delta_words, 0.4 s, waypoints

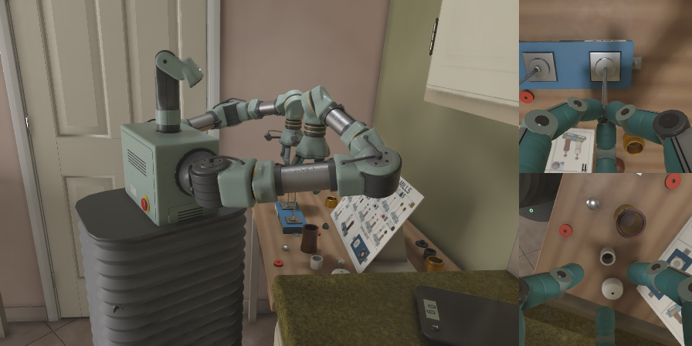R 159 371 981, -1 100 0, 100 1 0, 43, tips 0 -30 146, 26 15 146, -26 15 147. L 132 419 1292, 0 100 0, -58 0 82, 6, tips 0 9 146, 10 -5 147, -12 -6 147. Base. Camera 605, 1 33 95, 100 -4 0

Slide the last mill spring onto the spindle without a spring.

R right 0 tipaway 0 open 1t500500500i500501500m499500500 L left 2 down 82 away 3 tipnear 18 tipright 13 close 6t499494497i491504495m513508493
